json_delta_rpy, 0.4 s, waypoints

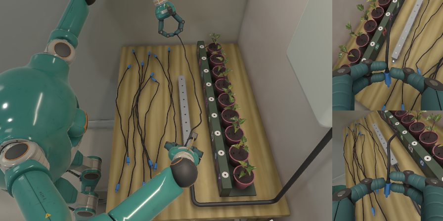R 533 -143 211, 9 71 -70, 92 -33 -22, 6, tips 0 -12 129, 12 11 131, -12 12 131. L 539 420 237, 37 -42 -83, -90 -38 -21, 5, tips 0 12 129, 12 -10 130, -12 -11 132. Base. Camera 462 -614 1009, 2 62 -78, 100 -4 -1

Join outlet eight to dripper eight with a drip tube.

{"right": {"position": {"x": 12.4, "y": 36.1, "z": 65.8}, "rotation": {"roll": 20.6, "pitch": 9.3, "yaw": -16.4}, "grip": 0.00, "thumb": {"thumb_x": 0.0, "thumb_y": 3.4, "thumb_z": -1.3}, "index": {"index_x": 0.0, "index_y": -1.7, "index_z": -1.2}, "middle": {"middle_x": 0.0, "middle_y": -3.9, "middle_z": -2.0}}, "left": {"position": {"x": 39.0, "y": -37.1, "z": 48.1}, "rotation": {"roll": -24.3, "pitch": 5.5, "yaw": 12.1}, "grip": 0.00, "thumb": {"thumb_x": 0.0, "thumb_y": -3.9, "thumb_z": -2.3}, "index": {"index_x": 0.0, "index_y": 2.7, "index_z": -1.5}, "middle": {"middle_x": 0.0, "middle_y": 5.7, "middle_z": -2.9}}, "base": {"forward": 0.1, "left": 0.0, "turn_left": 0.0}}
